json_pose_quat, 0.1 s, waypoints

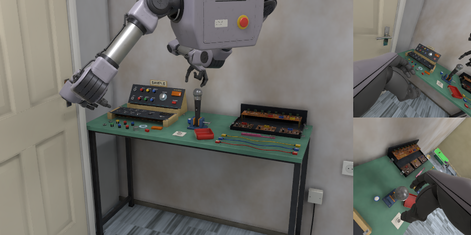R 569 -237 267, 15 21 -97, -55 -79 -26, 69, tips 15 5 125, 24 88 126, 5 89 125, -11 40 66, -27 38 60. L 420 298 259, 0 -82 -57, -100 0 0, 39, tips 15 -20 124, 23 -74 125, 5 -74 125, -11 -40 66, -27 -38 60. Base. Camera -1213 777 744, 85 -43 -31, -46 -89 -1
{"right": {"position": [0.569, -0.237, 0.267], "rotation": [0.125, -0.946, 0.298, -0.039], "gripper": 0.069, "thumb": [0.015, 0.005, 0.125], "index": [0.024, 0.088, 0.126], "middle": [0.005, 0.089, 0.125], "ring": [-0.011, 0.040, 0.066], "little": [-0.027, 0.038, 0.060]}, "left": {"position": [0.420, 0.298, 0.259], "rotation": [0.328, 0.627, -0.627, 0.326], "gripper": 0.039, "thumb": [0.015, -0.020, 0.124], "index": [0.023, -0.074, 0.125], "middle": [0.005, -0.074, 0.125], "ring": [-0.011, -0.040, 0.066], "little": [-0.027, -0.038, 0.060]}, "base": [0.000, 0.000, 0.000]}

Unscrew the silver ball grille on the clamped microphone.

{"right": {"position": [0.570, -0.244, 0.254], "rotation": [0.123, -0.932, 0.337, -0.045], "thumb": [0.015, 0.004, 0.125], "index": [0.024, 0.089, 0.126], "ring": [-0.011, 0.040, 0.067]}, "left": {"thumb": [0.015, -0.019, 0.124], "ring": [-0.011, -0.040, 0.065]}, "base": [0.000, 0.001, -0.001]}
